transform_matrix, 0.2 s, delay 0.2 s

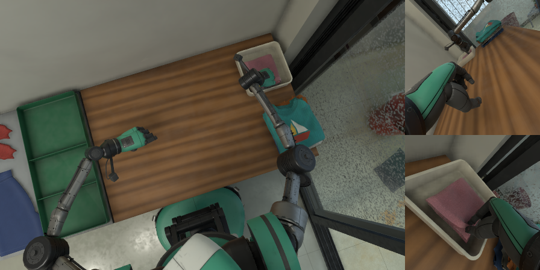R 600 -454 34, -2 4 -100, 21 -98 -4, 0, tips 15 36 126, 16 53 126, 7 44 65, -10 42 57, -22 41 52. L 498 61 94, 9 -40 -91, -5 91 -41, 21, tips 15 -21 125, 15 -72 125, 6 -43 75, -10 -40 66, -22 -39 60. Base. Camera 284 -84 1164, 16 -6 -99, -32 -95 0
right matrix: 0.977 0.214 -0.023 0.600 0.215 -0.976 0.036 -0.454 -0.015 -0.040 -0.999 0.034; gripper: 0.000; thumb: 0.015 0.036 0.126; index: 0.016 0.053 0.126; middle: 0.007 0.044 0.065; ring: -0.010 0.042 0.057; little: -0.022 0.041 0.052
left matrix: -0.995 -0.045 0.086 0.498 -0.076 0.913 -0.401 0.061 -0.060 -0.405 -0.912 0.094; gripper: 0.021; thumb: 0.015 -0.021 0.125; index: 0.015 -0.072 0.125; middle: 0.006 -0.043 0.075; ring: -0.010 -0.040 0.066; little: -0.022 -0.039 0.060
base: 0.000 0.000 0.000

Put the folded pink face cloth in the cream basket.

right matrix: 0.972 0.233 -0.024 0.607 0.234 -0.972 0.037 -0.463 -0.015 -0.042 -0.999 0.033; gripper: 0.001; thumb: 0.016 0.050 0.122; index: 0.018 0.042 0.123; middle: 0.007 0.045 0.065; ring: -0.011 0.042 0.057; little: -0.021 0.041 0.052
left gripper: 0.022; little: -0.021 -0.039 0.059
